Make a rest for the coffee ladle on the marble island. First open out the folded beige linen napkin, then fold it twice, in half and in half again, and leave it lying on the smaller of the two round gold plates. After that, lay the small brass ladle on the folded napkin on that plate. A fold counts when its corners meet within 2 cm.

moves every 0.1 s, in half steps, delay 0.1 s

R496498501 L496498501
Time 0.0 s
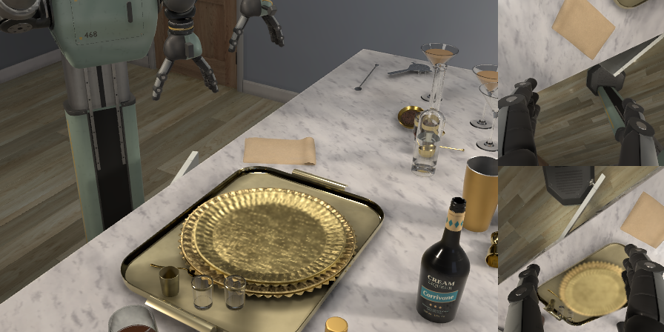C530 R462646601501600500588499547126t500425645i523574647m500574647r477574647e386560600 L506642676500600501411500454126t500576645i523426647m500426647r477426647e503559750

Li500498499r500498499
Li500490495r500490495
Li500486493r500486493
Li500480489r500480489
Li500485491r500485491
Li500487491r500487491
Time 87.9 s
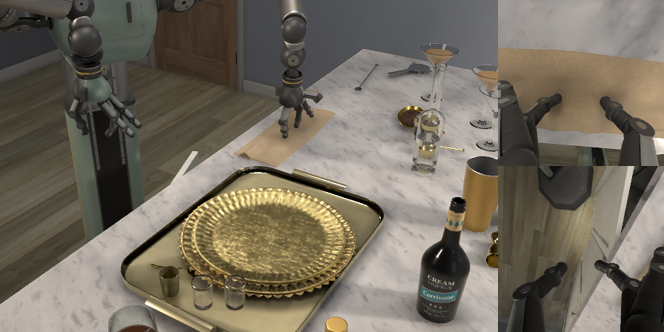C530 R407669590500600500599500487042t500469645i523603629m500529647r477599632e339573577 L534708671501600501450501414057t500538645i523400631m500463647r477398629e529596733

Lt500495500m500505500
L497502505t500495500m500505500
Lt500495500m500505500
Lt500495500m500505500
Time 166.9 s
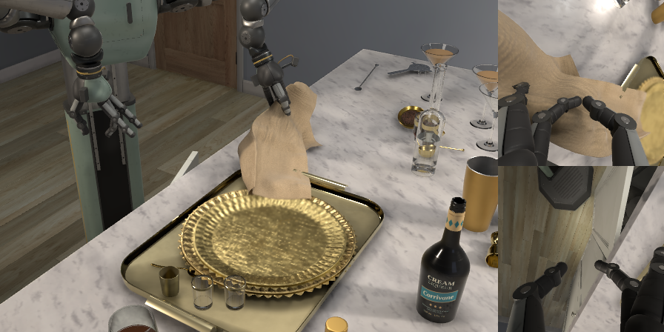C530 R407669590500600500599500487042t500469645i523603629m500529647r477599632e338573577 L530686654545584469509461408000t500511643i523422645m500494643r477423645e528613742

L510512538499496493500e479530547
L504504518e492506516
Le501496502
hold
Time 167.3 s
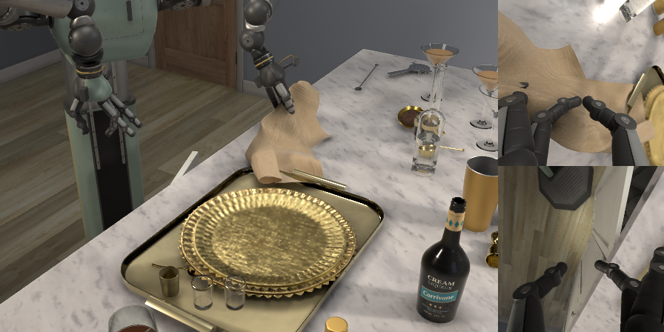C530 R407669590499600500599501487042t500469645i523603629m500529647r477599632e339573576 L532688661549582469510460409000t500511643i523422645m500494643r477423645e525617748

hold
hold
hold
hold
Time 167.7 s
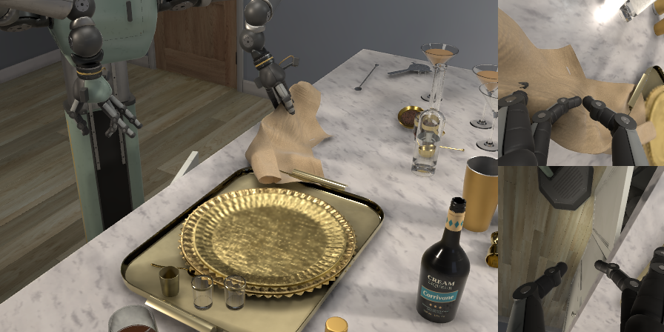C530 R407669590499600500599501487042t500469645i523603629m500529647r477599632e339573576 L532688661549582470510460409000t500511643i523422645m500494643r477423645e525617748

L497496500
hold
hold
hold
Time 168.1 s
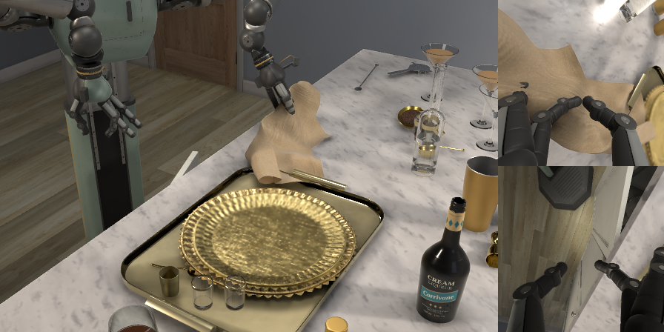C530 R407669590499600500599501487042t500469645i523603629m500529647r477599632e339573576 L532688660549582470510460409000t500511643i523422645m500494643r477423645e525617748

L506502518500498503500
L517508535503496508500e473528547
L529514556507494512500e462520555
L539516572510492515500e457512562
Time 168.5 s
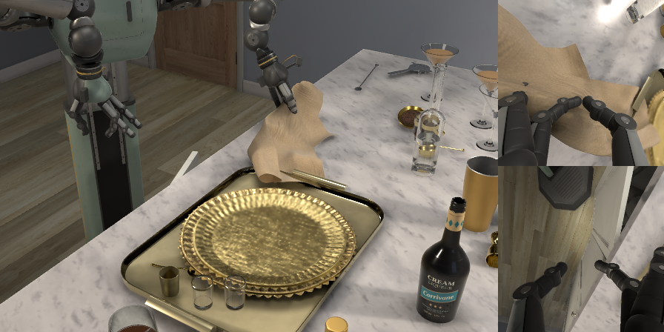C530 R407669590500600500599500487042t500469645i523603629m500529647r477599632e339573576 L536690667545585473514464408000t500511643i523422645m500494643r477423645e519621757

L543518581512488519500e461500557
L546520584512488519500e467482546
L547522585512488519500m500524486e474472535
L545522587513488520500e483470526
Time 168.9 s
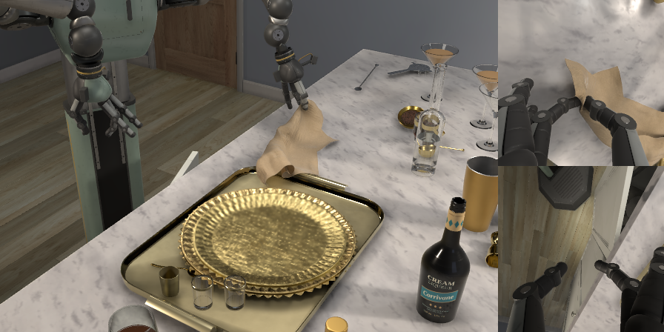C530 R407670590499600500599501487042t500469645i523603629m500529647r477599632e339573576 L546695686534593484527475407000t500511643i523422645m500494643r477423645e511619768

L546518581510490520500e490458513
L541518575511490517500e499458506
L529514556509492511500e503474498
L520508538506494508500e503482495
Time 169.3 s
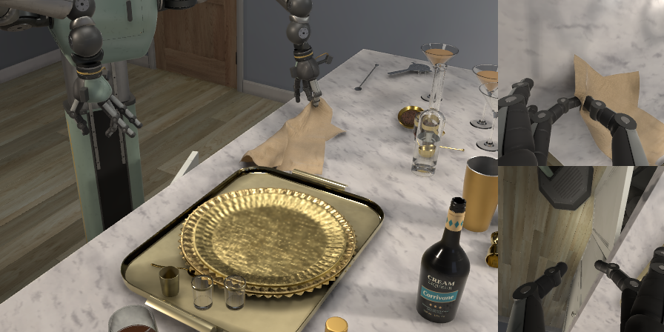C530 R407669590499600500599501487042t500469645i523603629m500529647r477599632e339573576 L555699702522597494536486408000t500511643i523422645m500494643r477423645e509611770

L508502519e503488495
hold
L497498500
L498496501
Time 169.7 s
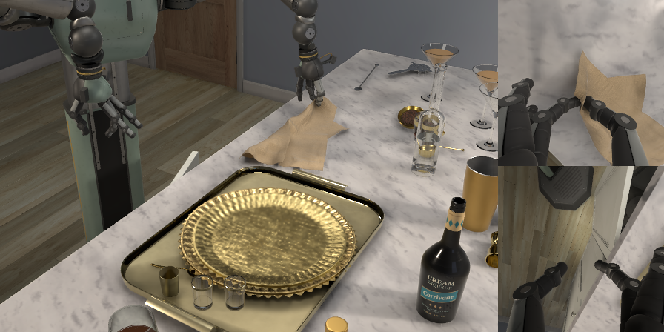C530 R407669590500600500599500487042t500469645i523603629m500529647r477599632e339573576 L556700704521598495537488408000t500511643i523422645m500494643r477423645e510610770

hold
R498500501t500501500m500499500r500504497
R511502507502502499500t500504500m500495500
R527506515506504498500t500505499i500499501m500493499r500502498
R553512525509508495500t500501500i500499500m500499500r500501499
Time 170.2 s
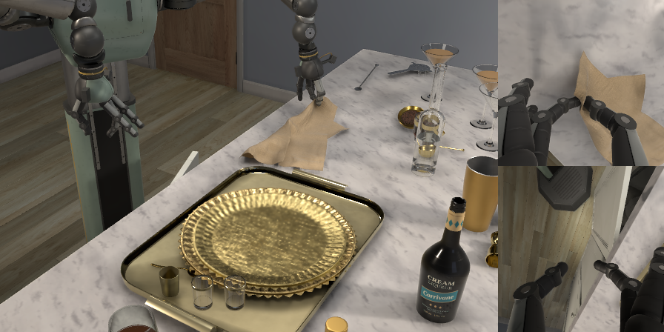C530 R410670591500600502599500486036t500472645i523603629m500525646r477602630e341574576 L556700704521598495537488408000t500511643i523422645m500494643r477423645e510610770

R572518533511510494500t500501500i500499500m500499500r500501499
R582520540513512494500t500508498i500498502m500489497r500498502
R587522543515512493500t500501500i500502499m500500501r500501499e572530497
R588522540517512492500m500502501e567528501
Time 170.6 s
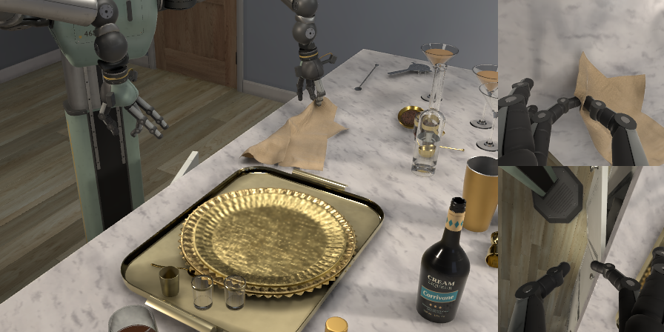C530 R428675599504599512597498477026t500476644i523602630m500519645r477602630e356579574 L556700704521598495537488408000t500511643i523422645m500494643r477423645e510610770

R588520540515512490500t500498501
R587520543514512492500r500502498
R587522543514512492500
R589522542517512492500
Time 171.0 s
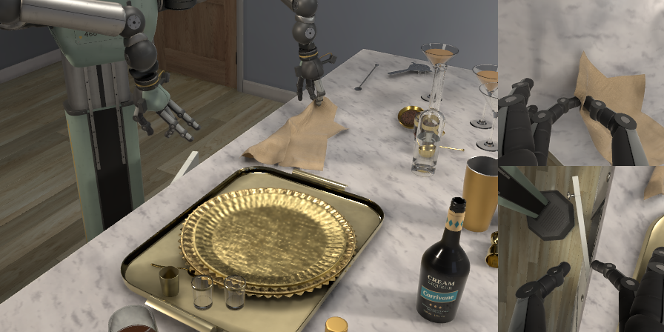C530 R448679608511597522595496469032t500474645i523603629m500524647r477601631e370587575 L556700704521598495537488408000t500511643i523422645m500494643r477423645e510610770

R589522542517512492500e561540513
R588522540514512492500e565536520
R587522543514514492500e564542523
R585520543514514492500e556542522
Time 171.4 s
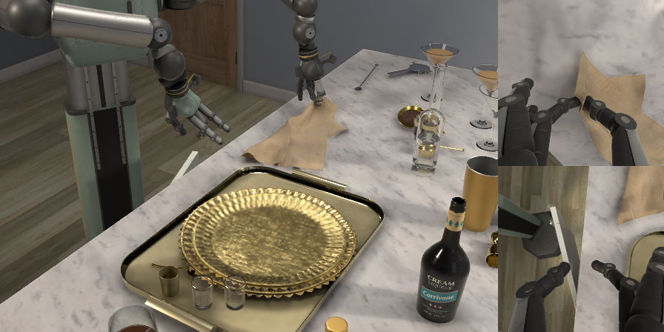C530 R469684617518593532591496459032t500474645i523603629m500524647r477601631e384596579 L556700704521598495537488408000t500511643i523422645m500494643r477423645e510610770

R577518536514512492500
R561514529511508494500
R542510521506506495500
R521504511503504498500
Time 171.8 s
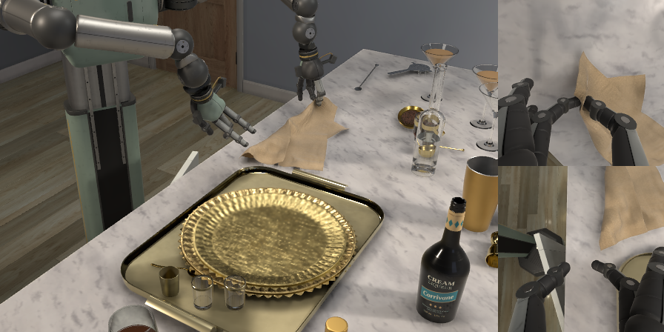C530 R483688624524590538588496453032t500474645i523603629m500524647r477601631e393603584 L556700704521598495537488408000t500511643i523422645m500494643r477423645e509610770

R504500505
hold
hold
hold
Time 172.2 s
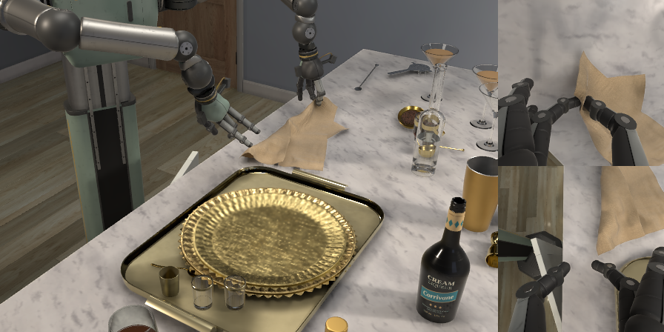C530 R484688624524589538588496453032t500474645i523603629m500524647r477601631e394604584 L556700704521598495537488408000t500511643i523422645m500494643r477423645e509610770

Le505488493
Le505476493
Le507466489
Le507468489
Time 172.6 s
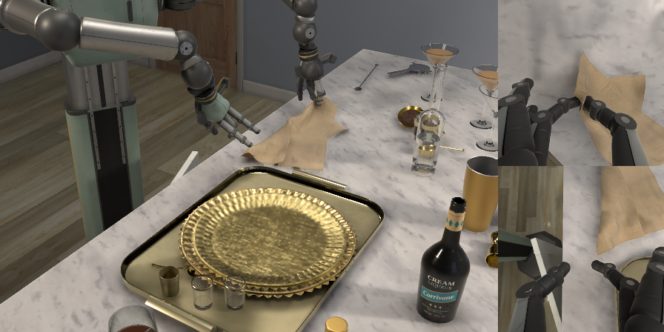C530 R484688624524589538588496453032t500474645i523603629m500524647r477601631e394604584 L556700704521598495537488408000t500511643i523422645m500494643r477423645e510606769

L496498501e505470491
L497498500498500501500e505472491
L496500501e507474487
Le506470488
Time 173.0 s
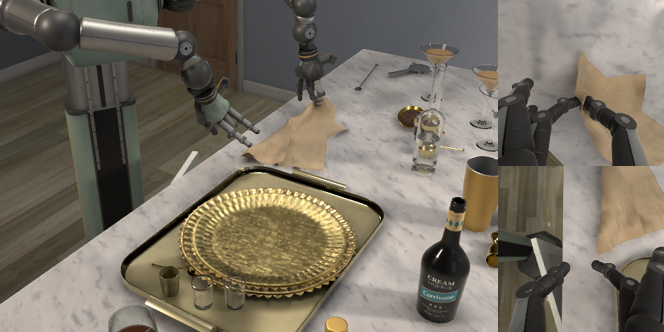C530 R484688624524589538588496453032t500474645i523603629m500524647r477601631e394604584 L556700704520598495537488408000t500511643i523422645m500494643r477423645e511599767

Le506470485
Le506470485
Le506472485
Le506470482
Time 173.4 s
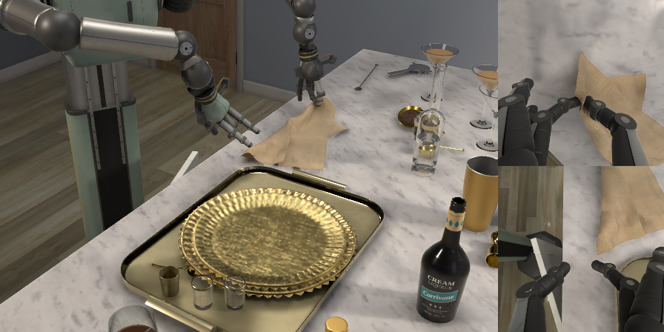C530 R484688624524589538588496453032t500474645i523603629m500524647r477601631e394604584 L556700704520598495537488408000t500511643i523422645m500494643r477423645e512592765

Le507470479
Le505470481
Le507472477
L497498502e505470478
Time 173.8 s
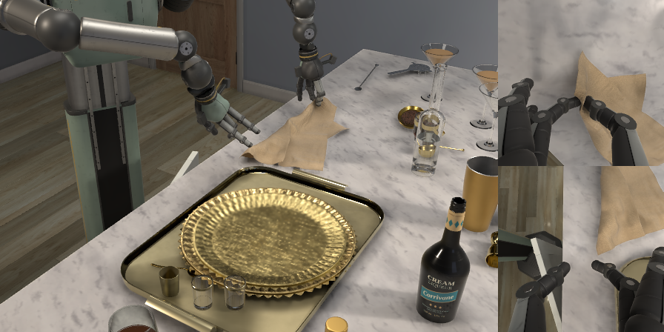C530 R484688624524589538588496453032t500474645i523603629m500524647r477601631e394604584 L556700704520598495537488408000t500511643i523422645m500494643r477423645e513585760

Le506470475
Le506470472
Le506470469
Le507468467
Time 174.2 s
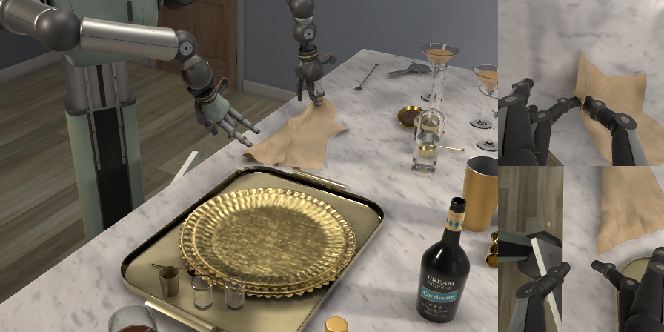C530 R484688624524589538588496453032t500474645i523603629m500524647r477601631e394604584 L556700704521598495537488408000t500511643i523422645m500494643r477423645e513578755

Le507470467
R507502499499500496500 L496502501t500485493i500498499m500521489r500497499e508482471
R526508500497500492500 L496508501t500496498i500489494m500507497r500488494
R551514500494500487500 L498512501t500509501i500482489m500490502r500485492
